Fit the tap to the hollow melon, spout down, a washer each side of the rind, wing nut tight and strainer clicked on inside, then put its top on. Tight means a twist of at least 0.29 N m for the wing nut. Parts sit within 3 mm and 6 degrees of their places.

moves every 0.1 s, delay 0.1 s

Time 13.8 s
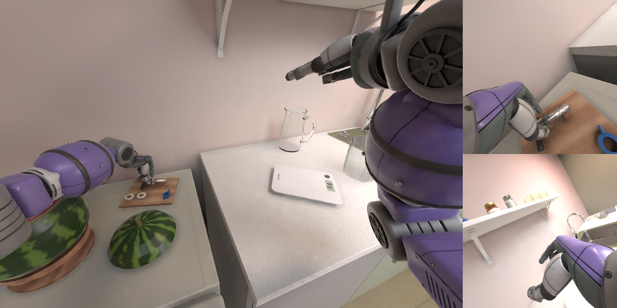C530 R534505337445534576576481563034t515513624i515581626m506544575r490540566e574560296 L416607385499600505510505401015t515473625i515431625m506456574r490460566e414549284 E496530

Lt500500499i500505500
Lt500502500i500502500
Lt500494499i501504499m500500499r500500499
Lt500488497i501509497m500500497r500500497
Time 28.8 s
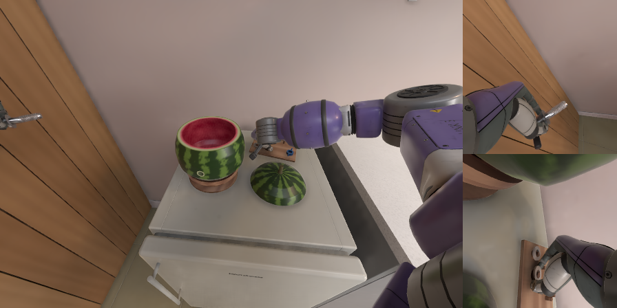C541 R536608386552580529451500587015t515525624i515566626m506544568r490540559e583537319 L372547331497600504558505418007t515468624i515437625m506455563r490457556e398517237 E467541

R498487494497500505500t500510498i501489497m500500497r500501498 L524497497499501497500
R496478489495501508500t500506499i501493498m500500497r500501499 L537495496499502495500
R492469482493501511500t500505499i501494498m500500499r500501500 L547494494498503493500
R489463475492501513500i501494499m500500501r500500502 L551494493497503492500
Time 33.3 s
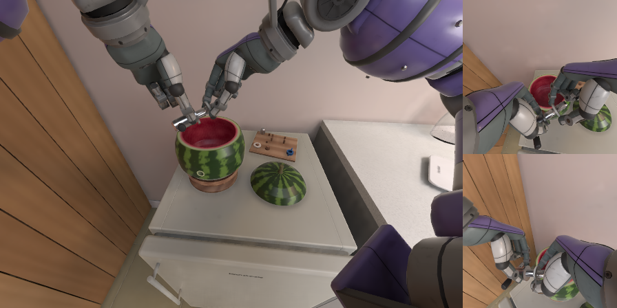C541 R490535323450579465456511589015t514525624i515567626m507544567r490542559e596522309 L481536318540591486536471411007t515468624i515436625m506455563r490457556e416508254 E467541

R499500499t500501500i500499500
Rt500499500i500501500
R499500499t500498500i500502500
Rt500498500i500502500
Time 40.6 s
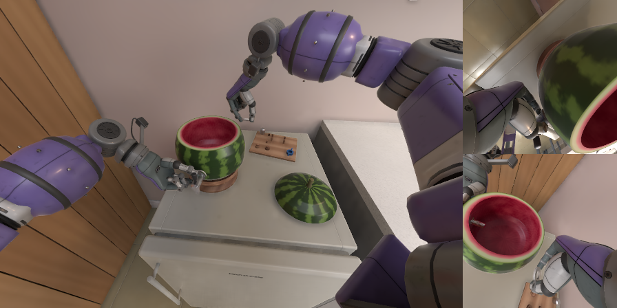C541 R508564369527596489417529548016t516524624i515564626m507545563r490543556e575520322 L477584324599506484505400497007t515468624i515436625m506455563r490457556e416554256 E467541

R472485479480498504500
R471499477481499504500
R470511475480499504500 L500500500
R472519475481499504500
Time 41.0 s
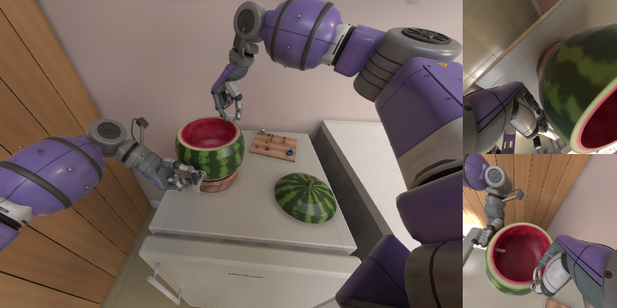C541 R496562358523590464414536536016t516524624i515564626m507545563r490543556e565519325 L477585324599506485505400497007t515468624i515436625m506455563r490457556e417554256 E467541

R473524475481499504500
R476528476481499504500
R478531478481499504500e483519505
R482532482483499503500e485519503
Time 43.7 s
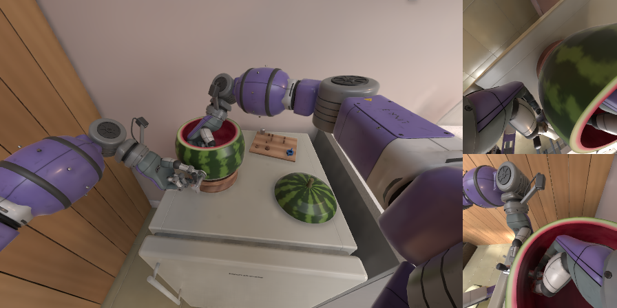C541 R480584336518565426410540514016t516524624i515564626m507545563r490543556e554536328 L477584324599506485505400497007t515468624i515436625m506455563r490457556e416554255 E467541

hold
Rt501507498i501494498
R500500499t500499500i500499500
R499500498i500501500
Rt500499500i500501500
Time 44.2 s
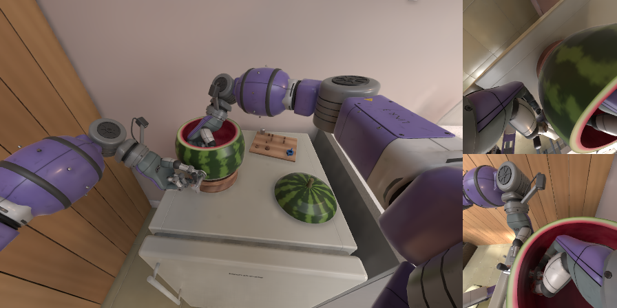C541 R480584336518565426410540514018t516522624i515565626m507545563r490543556e554536328 L477584324599506485505400497007t515468624i515436625m506455563r490457556e416554255 E467541

R501499501501500499500t500498500i500502500
R503497504502500499500t500497500i500503500
R506491510505501498500t500493500i500510500m500499504r500498504
R509485515508501497500t500492500i500512500m500498507r500499505
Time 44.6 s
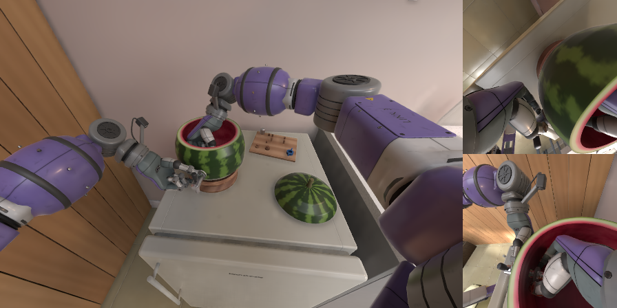C541 R480584336518566427410541515021t515520624i515567626m507545563r490543556e554535328 L477584324599506485505400497007t515468624i515436625m506455563r490457556e416554255 E467541

R514478519511502495500t500495500m499499509r500499505e507480499
R519472522514502494500t500499500r500499505e511474497
R523466523516503493500m500501504r500499504
R525465522517503493500r500499504
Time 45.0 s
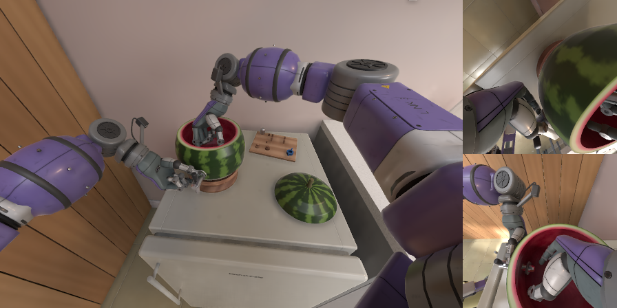C541 R486576345521575438413544524032t515514624i515579626m506543572r490541562e558528328 L477584324599506485505400497007t515468624i515436625m506455563r490457556e417554255 E467541

R527467521517503492500m500500502
R527470520517503492500i500499500
R529476519517503492500 Lt502490497i502513496
R531484516517503493500
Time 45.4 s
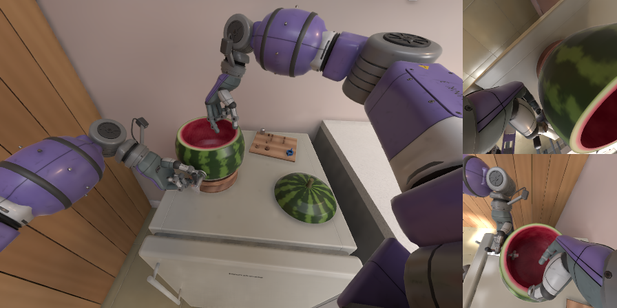C541 R498561355527587459420544541032t515514624i515579626m506543574r490540566e566518325 L477585324599506485505400497007t515468624i515436625m506455563r490457556e417554255 E467541

R533495514517503493500
R535504513518503492500e528497488
R536515511517503492500
R537523510517503493500
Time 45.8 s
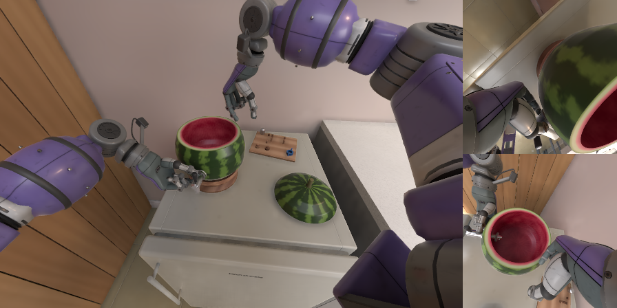C541 R512560362535591480427540555031t515514624i515578626m506543574r490540566e577517320 L477585324599506485505400497007t516468624i515436625m506455563r490457556e416554255 E467541

R538531509517503493500
R537534508518504493500
R535532507517504493500
R534531508517503492500
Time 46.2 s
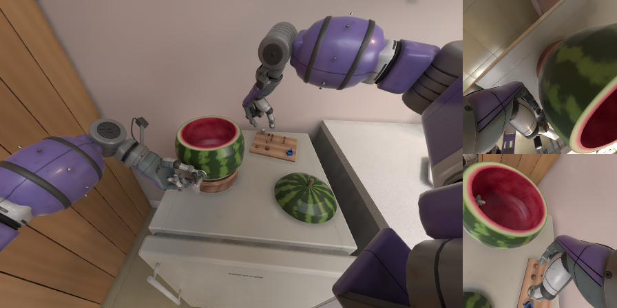C541 R526571366543591499433533566031t515514624i515578626m506543574r490540566e587522316 L477584324599506485505400497007t516468624i515436625m506455563r490457556e416554255 E467541

R533529509517503492500
R532526510518504492500
R532523510518504493500
R531522510518503493500
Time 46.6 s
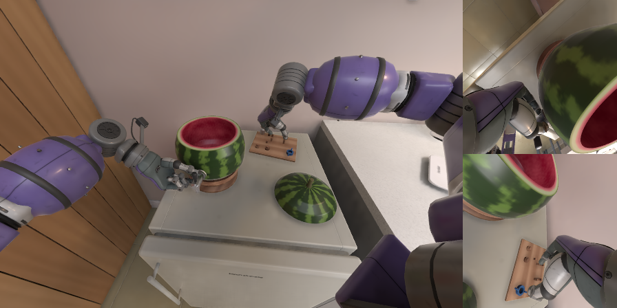C541 R542584372553582520440520578031t515514624i515578626m506543574r490540566e597530308 L477584324599506485505400497007t516468624i515436625m506455563r490457556e416554255 E467541

R528522510517503493500
R525521510516503493500
R520518508514502494500 Lt500489497
R516516506511501495500
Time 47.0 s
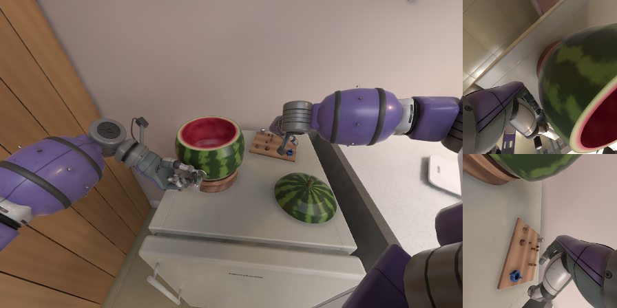C541 R554592376562570535445506583031t515514624i515578626m506543574r490540566e601533305 L477584324599506485505400497007t516468624i515436625m506455563r490457556e416554255 E467541

R510511504507501497500
R505507502504501498500
R502503501
hold
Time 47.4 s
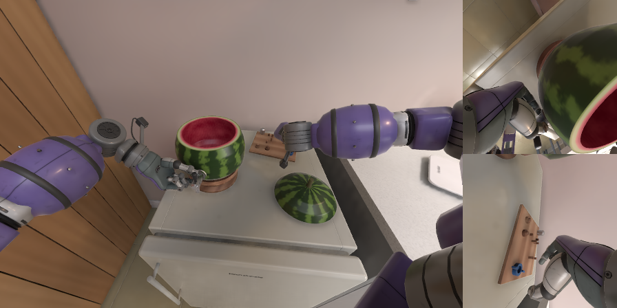C541 R557596378565564541446501584031t515514624i515578626m506543574r490540566e600534305 L477584324599506485505400497007t516468624i515436625m506455563r490457556e416554255 E467541

hold
hold
R500506500t500505500i500494500
R499512500
R499518500t500505500i500493500
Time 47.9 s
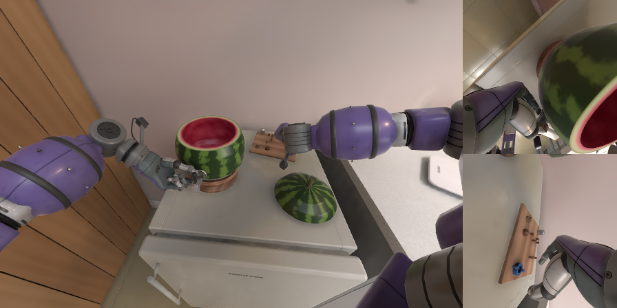C541 R558598378565564541446501584028t515517624i515575626m506543574r490540566e600535306 L477584324599506485505400497007t516468624i515436625m506455563r490457556e416554256 E467541

R499520500501500501500t500504500i500493500
R499519500t500504500i500492499
R499515500t499504500i500492499
R500509500t499504500i500493500
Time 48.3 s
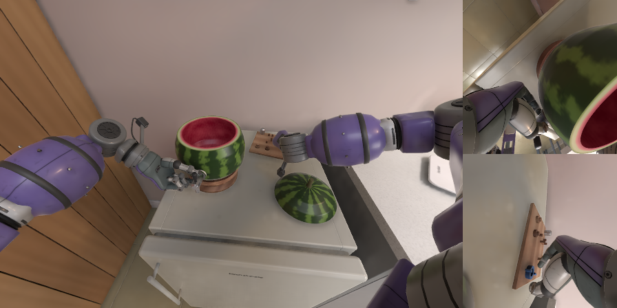C541 R557606378565564541446500584018t515522625i515566625m506543574r490540566e597536308 L477584324599506485505400497007t516468624i515436625m506455563r490457556e416554255 E467541

R500506500t500505500
Rt500505500i500495500
Rt501504499i501495498m500500499
Rt502509498i502490497m500500497r500500497
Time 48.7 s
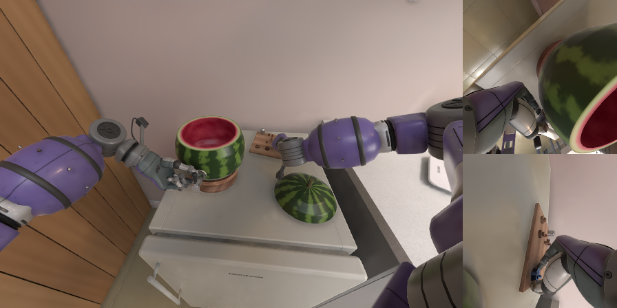C541 R557608378565564541446499584013t514525625i515563626m506543574r490540566e597537309 L477584324599506485505400497007t516468624i515436625m506455563r490457556e416554256 E467541

Rt502513496i502487495
Rm500500497r500500497
Rt503515497i502487496m500500497r500500497
Rm500500497
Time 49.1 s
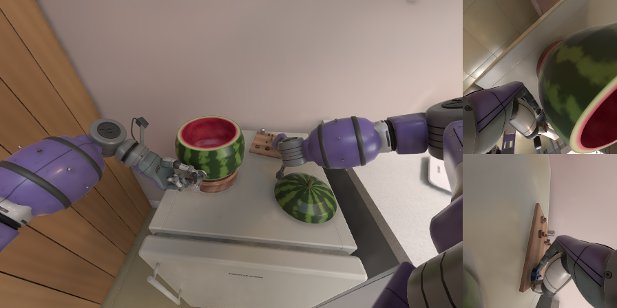C541 R557608378565564541446500584012t514525624i516561625m506544571r490541563e597537309 L477584324599506485505400497007t516468624i515436625m506455563r490457556e416554256 E467541

Rm500500497r500500497
hold
Rt502514497m500500497r500501497
hold
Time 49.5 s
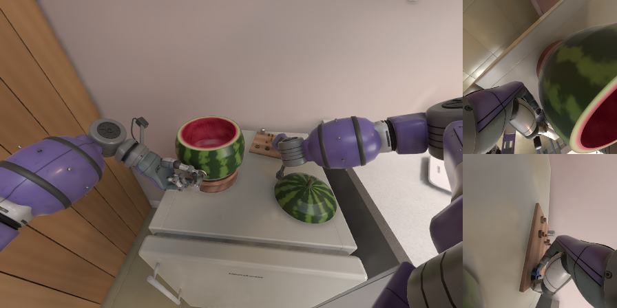C541 R557608378565564541446500584012t514526624i515561625m506544568r490541560e597537309 L477584324599506485505400497007t516468624i515436625m506455563r490457556e416554256 E467541

R499499500499500500500m500500497r500501498
R497496499498499501500
R492490497495498502500m500501498r500501498
R487484494493498504500
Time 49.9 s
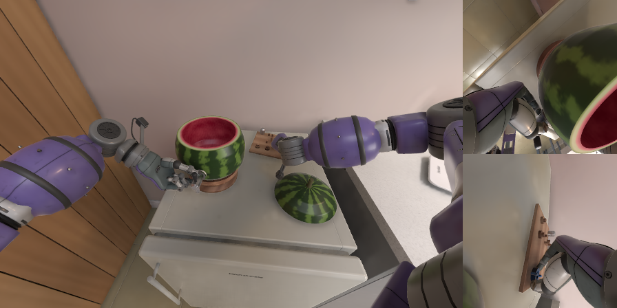C541 R556607378564566540446501584012t515526625i516561626m506544564r490542557e597536308 L477584324599506485505400497007t516468624i515436625m506455563r490457556e416554255 E467541

R479477491489497505500
R473473489486496506500
R469470488484495507500
R467470486483495508500
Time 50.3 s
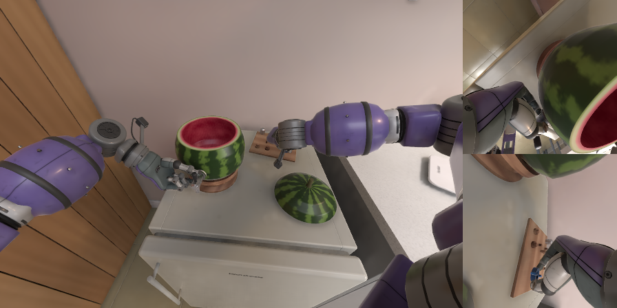C541 R547598373557576532441511580012t515526625i516561626m506545564r490543556e598533308 L477584324599506485505400497007t516468624i515436625m506455563r490457556e416554255 E467541

R466468486483495508500
R466467487483495508500e488486511
R467466488483496508500e485485513
R466464488482496508500e483484513
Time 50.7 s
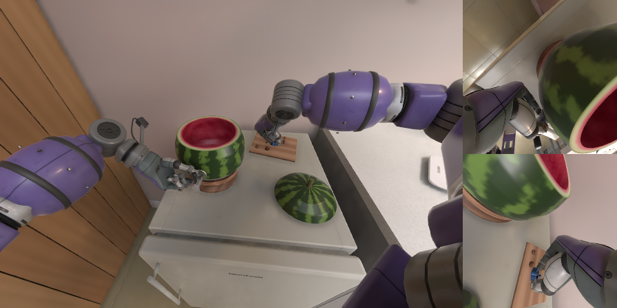C541 R533585367546587516434522572012t515526625i516561626m506545564r490543556e593528312 L477585324599506485505400497007t516468624i515436625m506455563r490457556e417554256 E467541

R467462488482495508500e480484513
R467461490483495508500e478483513
R468463490483495508500e477485513
R468464490483495508500e474484513
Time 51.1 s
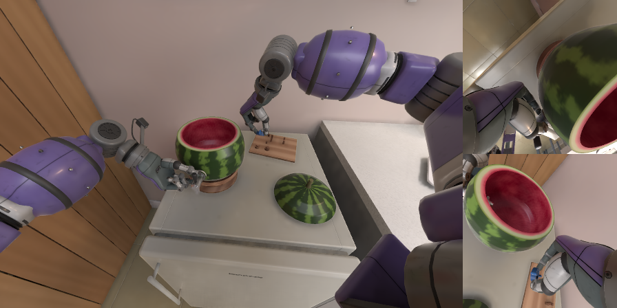C541 R520572362537593499427530562012t515526625i516561626m506545564r490543556e587523316 L477585324599506485505400497007t516468624i515436625m506455563r490457556e417554256 E467541

R469471490483495508500
R469480490483495508500
R469492489483496508500
R470504488483496508500
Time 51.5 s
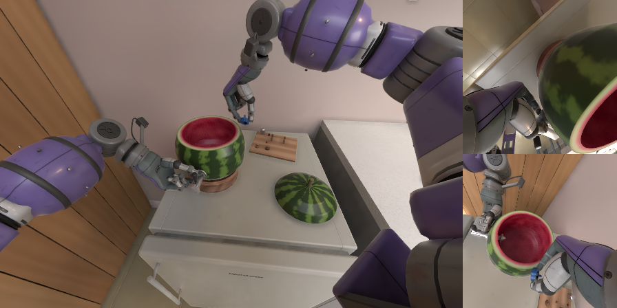C541 R505558357526593476419535546012t515526625i516561626m506545564r490543556e574518322 L477584324599506485505400497007t515468624i515436625m506455563r490457556e416554255 E467541

R470516487483495508500
R470525487483495508500
R471532486483496508500
R473536487484496508500
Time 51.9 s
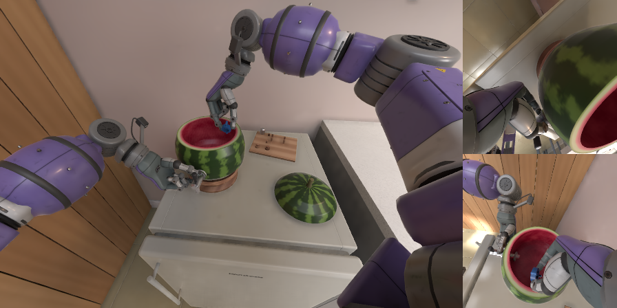C541 R494564351520588457413536533012t515526625i516561626m506545564r490543556e567521325 L477584324599506485506400497007t515468624i515436625m506455563r490457556e416554255 E467541

R478536489485496507500e480520507
R481535490486496506500
R486527493489497505500
R491521495492498504500
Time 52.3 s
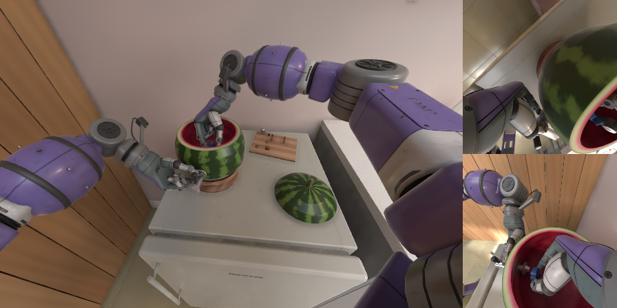C541 R484577345515578439408533520012t515526625i516561626m506545564r490543556e559530328 L477584324599506485506400497007t515468624i515436625m506455563r490457556e416554255 E467541

R495513497495499503500
R498507499497499502500
hold
R500501500
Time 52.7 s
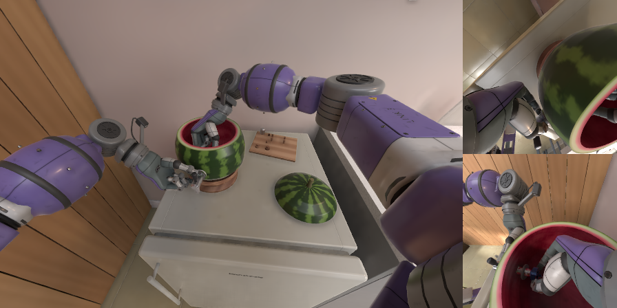C541 R481584344513573433406531515012t515526625i516561626m506545564r490543556e555535328 L477584324599506485506400497007t515468624i515436625m506455563r490457556e416554255 E467541

Rt503514497m500500499r500501500
hold
hold
R500499499
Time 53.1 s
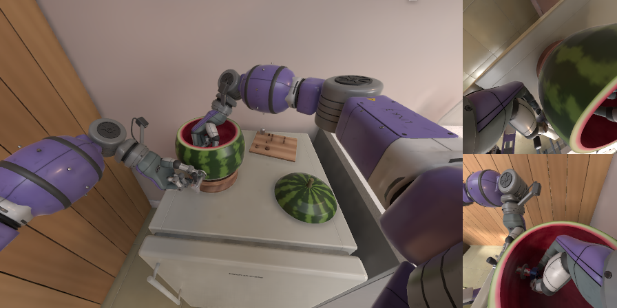C541 R481584344513573433406531515012t516526625i516561626m506545563r490543556e555535328 L477584324599506485505400497007t515468624i515436625m506455563r490457556e416554255 E467541

R499499498
R499500497
R499500496500501499500
R499500495
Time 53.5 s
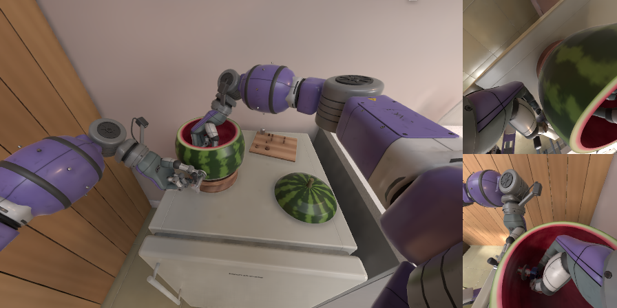C541 R481584343513573433406531515012t516526625i516562626m507545563r490543556e556535328 L477584324599506485505400497007t515468624i515436625m506455563r490457556e416554255 E467541

R499500495500500500500t500514496
R499501495
R499500495
R499500494
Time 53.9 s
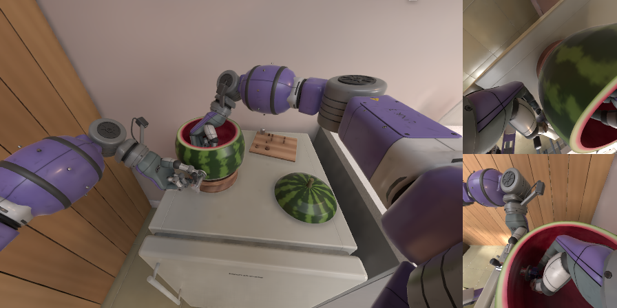C541 R481584341513573433406531515012t516526624i515562626m507545563r490543556e557535328 L477584324599506485505400497007t515468624i515436625m506455563r490457556e416554255 E467541

R499500494
R499500495
R499500495
R499500495
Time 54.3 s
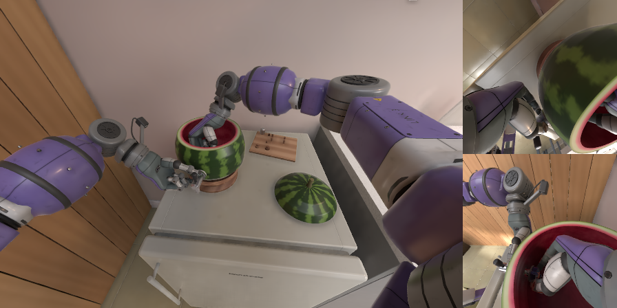C541 R480584338513573433406531515012t515526624i515562626m506545563r490543556e558535328 L477584324599506485505400497007t515468624i515436625m506455563r490457556e416554255 E467541

R499500494
R499500495
R499500496
hold
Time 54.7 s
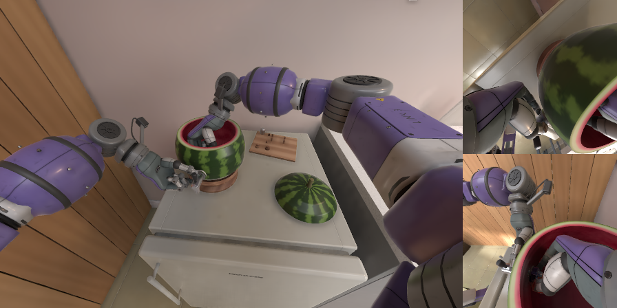C541 R480584336513573433406531515012t515526624i515562626m507545563r490543556e559535328 L477584323599506484505400497007t515468624i515436625m506455563r490457556e416554255 E467541

hold
R500500498
hold
R500500500 L500500500
hold
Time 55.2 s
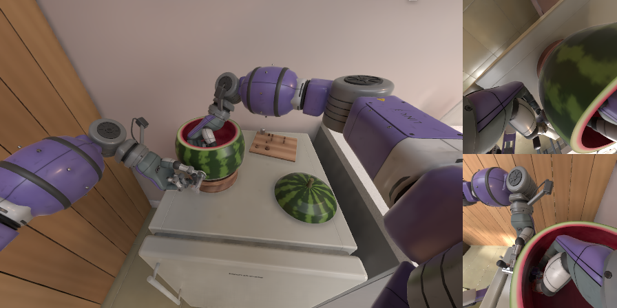C541 R480584336513573433406531515012t514526624i515562626m507545563r490543556e559535328 L477584323599506484506400497007t514468624i515436625m506455563r490457556e416554255 E467541

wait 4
Rt502513497i502487496 Lt502490497
R500500500t501506499i501494498 Lt501495499i501506498
Rt500499500i500501500 L501500500t500501500i500499500
R500500501 L502500500
Rt500499500i500501500 Lt500502500i500499500
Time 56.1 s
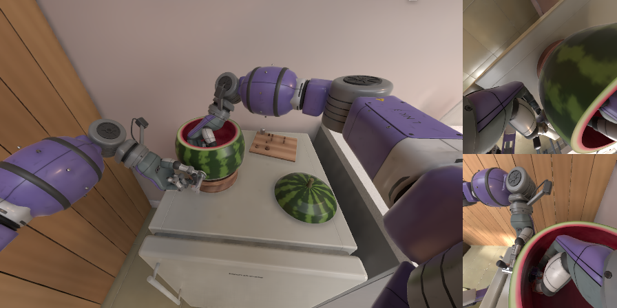C541 R480584336513573433406531515014t514525624i515563626m507545563r490543556e559535328 L477584323599506485505400497009t515469624i515435625m506455563r490457556e416554255 E467541

R500500501t500498500i500502500 L499500499499499499500t500502500i500499500
R501500501t500497500i500503500 L495500497498498499500t500504500i500497500
R501500502500501499500t501494500i500508500m500500502r500498504 L491502493497495497500t500510500i500490500m500501505r500502504
R501499502499503497500t501497500m500499507r500499505 L488503488496493495500t500511500i500488500m500502507r500501505
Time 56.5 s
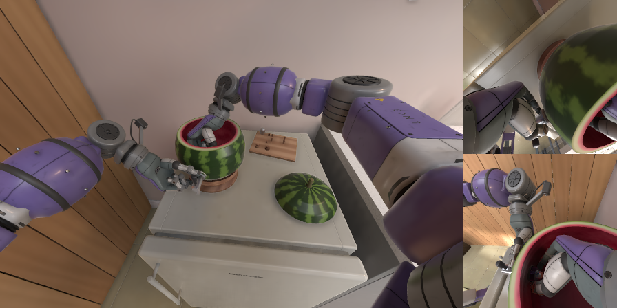C541 R480584337513573433406531515018t514522624i515566626m506545563r490543556e558535328 L476584323599505487504400499014t514473624i515431625m506455563r490457556e414555253 E467541

R501497503498505495500t501500500m500499509r500499505 L488505483494489493500i500492500m500502507r500501505
R501495505498507492500t500502500m500499507r500499505 L490504481493487492500i500499500m500500506r500501505
R502495506497509489500m500500505r500499505 L494504481492486490500t501502500r500501505
R501495506497511487500r500499504 L498503484492485490500i500502500m500499503
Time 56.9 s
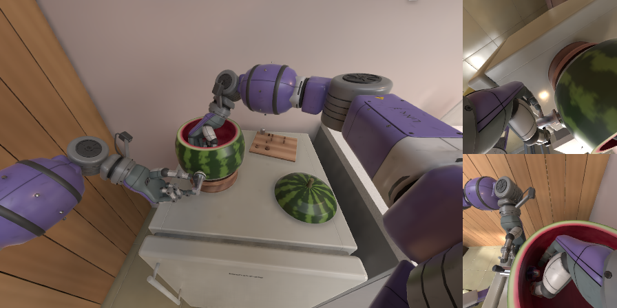C541 R480582338514570430411540522022t515521624i515572626m507543572r490541563e557533328 L472586316600494503494400507027t514482624i515422625m506457572r490459563e406561241 E467541

R501496505496511486500 L502503488492485490500
R501496503496512486500 L503502492492485490500
R501498502496512486500 L504501494492485489500
R501499502496512486500 L504501494492485489500e493509478
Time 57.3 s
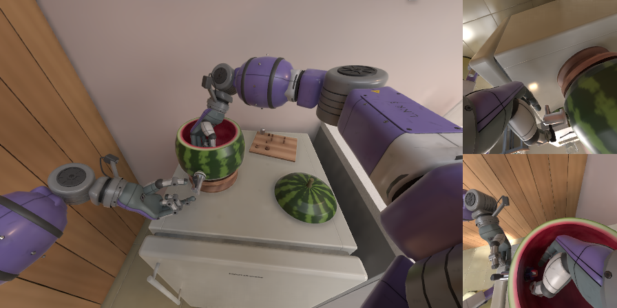C541 R481580340515563424425557533022t515521624i515572626m507543574r490541566e554530329 L472586313595481525477404515028t515483624i515423625m506456574r490459566e402567230 E467541

R501499501496511486500 L505500495492485489500
R501499501495511486500 L505500496492485490500
R501500501495511486500 L505500497492485490500
R501500502496511486500 L505500496492486490500
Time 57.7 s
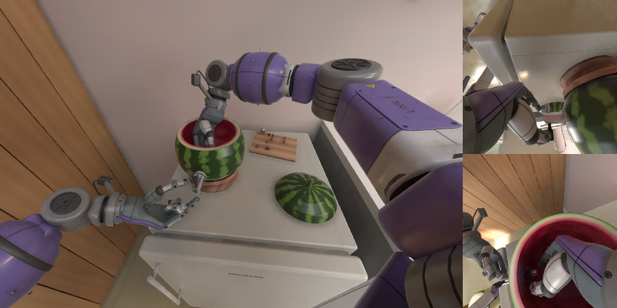C541 R481580340514555417444573539022t515522624i515572626m507543574r490541566e550528329 L474586312583472548459411518028t515483624i515423625m506456574r490459566e400570221 E467541

R501499502496511486500e488492500 L505500496492485489500
R501498502496512486500 L505500496493485490500
R501497503496512486500 L505500496493485490500
R502497504496512486500 L504500497493485490500
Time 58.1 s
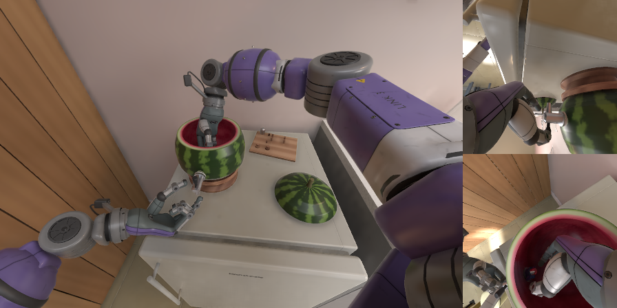C541 R482579341510547412468585542022t515522624i515572626m507543574r490541566e545526329 L475585311566467567443420517028t515483624i515424625m506456574r490459566e400573214 E467541

R502497503495511487500 L503500498493487491500
R502497502496511487500 L503500499494489492500
R501498502496510488500 L502500500496492494500
R501498502497508490500 L502500501497495497500
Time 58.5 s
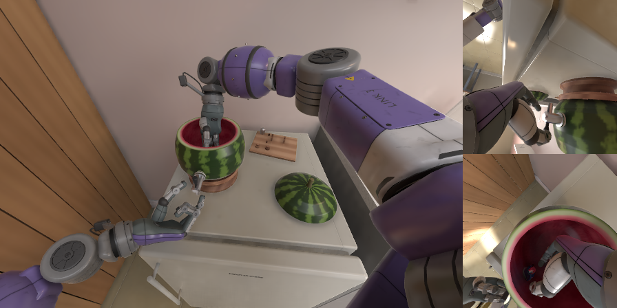C541 R482578342504541409489591541022t515522624i515572626m507543574r490541566e541525329 L476585311550466580431428513028t515483624i515424625m506456574r490459566e399573211 E467541

R501500501498506493500 L501500500499498499500
R501500500499504495500
L500501500
hold
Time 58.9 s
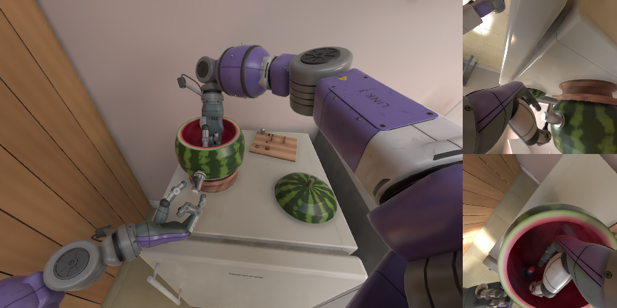C541 R482577342500538408503592538022t515522624i515572626m507543574r490541566e538525329 L476585311545467583429431511028t515483624i515424625m506456574r490459566e399573211 E467541

hold
hold
Rt504502500i500503500m500500501
Rt527514498i500521499m499500514r500499507
Rt547535486i503545491m497529546r498508534
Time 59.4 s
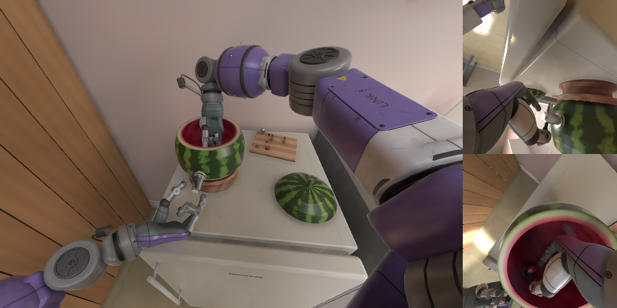C541 R482577342500538407503592538021t524525625i515579626m506543578r490540568e538525329 L476585311545467583429431511028t515483624i515424625m506456574r490459566e399573211 E467541

Rt546553469i506556479m497582544r495549553
Rt520561457i509544476m499601512r492593530
Rt494549463i508524482m501573484r493592494
Rt486529477i505515486r498554477
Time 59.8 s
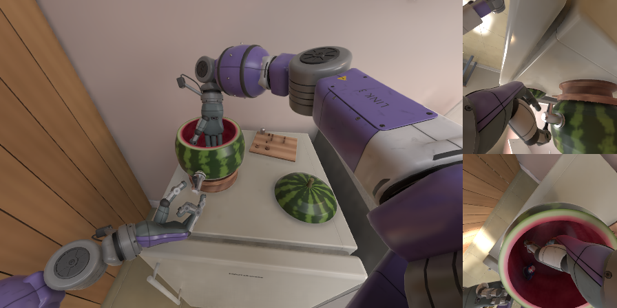C541 R482576342500538407503592538024t568592582i523633607m504628621r482626613e538525329 L476585311545466583429431511028t515483624i515424625m506456574r490459566e399573212 E467541

Rt493510492i501505496m501519487r501515489
Rt498494505i496480515m500494502r501497502
Rt494479513i493447526m499445502r503456517
Rt483465513i494422520m500420476r506414498
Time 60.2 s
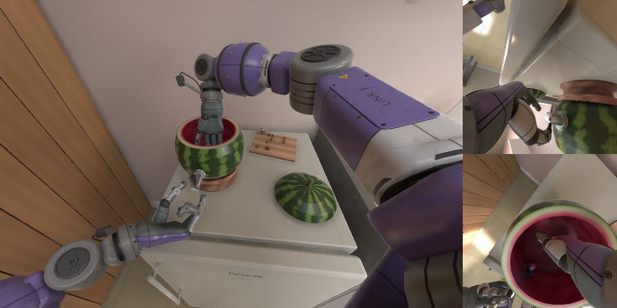C541 R482577342500539408504592539005t557594582i520615620m504613625r483625612e538525329 L476585311545467583429431511028t515483624i515424625m506456574r490459566e399573211 E467541

Rt472457502i497436506m502432455r507414461
R500499500499500500500t472464494i499462496m499468457r505451451
R500500500t480476493i499495499
Rt490491497i500498500m501498492
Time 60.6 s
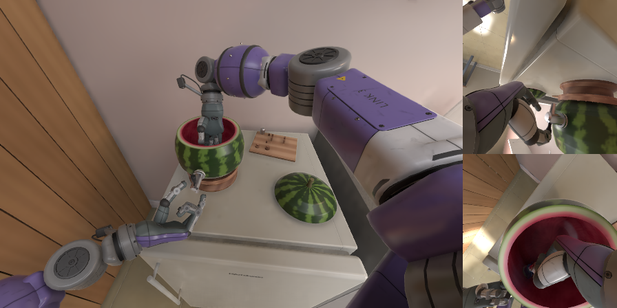C541 R482577342500538407504593538000t529552584i517550625m505545580r490540574e538525329 L476585311545467583429431511028t515483624i515424625m506456574r490459566e399573211 E467541

Rt496496499m500500496r500500494
Rt498498499m500500498 L500501501t500495500i500505500
Ri500498499 L500502505502499500500
L500502508504499500500i500505500
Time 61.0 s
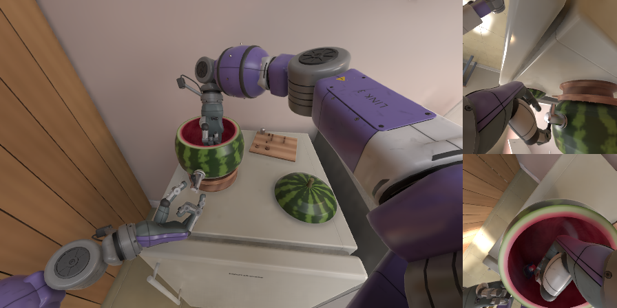C541 R482577342500538407504593538000t522545581i517549625m506544574r490540567e538525329 L476586312545466583429431511024t515481624i515426625m506456574r490459566e399573211 E467541

L501502509505500500500t500496500i500505500
L500503509504500500500i500505500
Ri500502501 L501503508504500500500t500496500i500505500
L500502507503499500500t500496500i500505500
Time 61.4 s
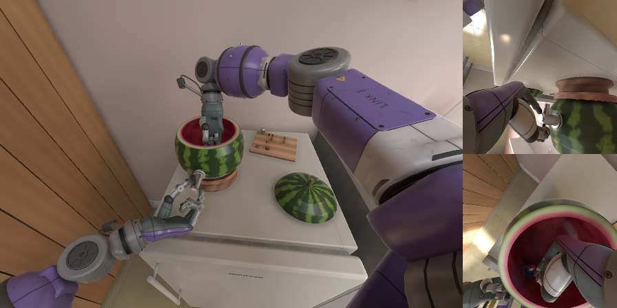C541 R482577342500538407504593538000t521544580i518546624m506544574r490540566e538525329 L476586316545461580429430506016t515476624i515433625m506456574r490459566e404579212 E467541

L500501505502499500500t500496500i500505500
Lt499496500i500505500
Lt500496500i500501500
L501499501499500500500t500498500
